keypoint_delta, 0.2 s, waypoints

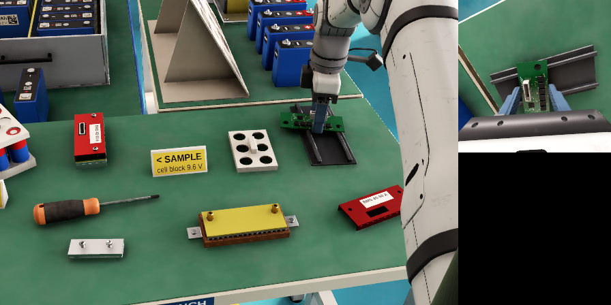R 209 604 883, 0 100 1, -8 1 -100, 54. Camera 630, 3 62 78, 100 -5 0

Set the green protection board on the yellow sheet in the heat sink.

R498482496500500496501500505
